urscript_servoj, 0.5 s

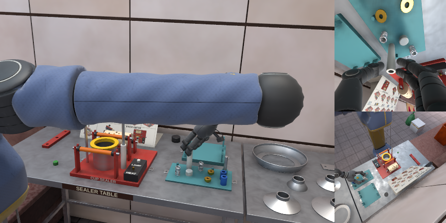R joints 114 82 -123 102 -57 20 -37, 689 -570 111, 25 44 -86, -87 50 0, 30, tips 0 -27 176, 15 26 178, -15 25 178. Torso joints 610. Base. Camera -452 -700 659, 93 20 -32, 22 -97 4
servoj([1.9902, 1.4395, -2.1441, 1.7785, -0.9903, 0.3545, -0.6433])
rq_move(205)
set_thumb([0.000, -0.027, 0.176])
set_index([0.015, 0.026, 0.178])
set_middle([-0.015, 0.025, 0.178])
set_torso([0.610])
set_base([0.000, 0.000, 0.0000])

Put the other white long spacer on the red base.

servoj([1.9867, 1.4410, -2.1435, 1.7801, -0.9867, 0.3508, -0.6430])
rq_move(222)
set_thumb([0.000, -0.022, 0.176])
set_index([0.015, 0.021, 0.178])
set_middle([-0.015, 0.020, 0.178])
set_base([0.000, 0.000, -0.0001])
